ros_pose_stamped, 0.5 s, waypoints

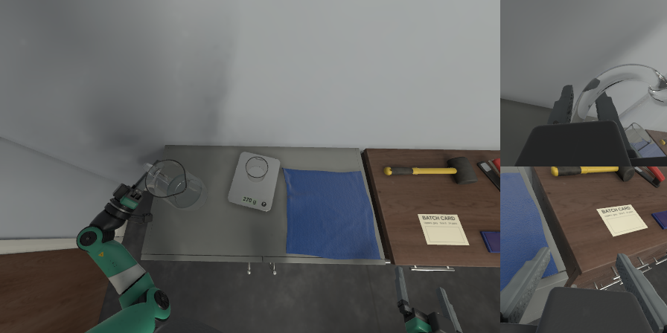R 293 -442 988, 78 -26 -57, -16 -96 21, 80. L 343 356 1024, 98 -19 0, -14 -72 68, 25. Base. Head 20 69. Camera 252 19 1525, 34 12 -93, 34 -94 0
right_pose: {position: {x: 0.2934, y: -0.4420, z: 0.9881}, orientation: {x: 0.885, y: -0.026, z: 0.446, w: 0.132}}
right_gripper: {position: 0.0800}
left_pose: {position: {x: 0.3425, y: 0.3563, z: 1.0238}, orientation: {x: 0.680, y: 0.195, z: 0.631, w: 0.318}}
left_gripper: {position: 0.0245}
base: {forward: 0.0000, left: 0.0000, turn_left: 0.000}
head: {pan: 0.352, tilt: 1.199}

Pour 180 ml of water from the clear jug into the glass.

right_pose: {position: {x: 0.2939, y: -0.4410, z: 0.9881}, orientation: {x: 0.885, y: -0.026, z: 0.447, w: 0.131}}
left_pose: {position: {x: 0.3437, y: 0.3571, z: 1.0262}, orientation: {x: 0.675, y: 0.211, z: 0.625, w: 0.331}}
left_gripper: {position: 0.0000}
base: {forward: 0.0650, left: -0.1207, turn_left: 0.224}
